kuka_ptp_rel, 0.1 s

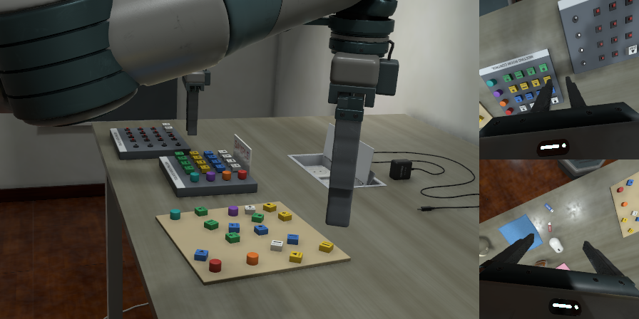R joints 104 44 -88 80 -82 103 -126, 673 -341 283, 0 0 -100, 29 96 0, 128. L joints 109 81 -116 97 91 -83 21, 502 604 98, 0 1 -100, -10 100 1, 34. Torso joints 617. Base. Camera 491 -1001 534, 9 95 -31, 100 -7 5

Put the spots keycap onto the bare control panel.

L: PTP_REL {A1 0.20, A2 -2.32, A3 -0.62, A4 2.10, A5 -0.08, A6 1.08, A7 3.27}
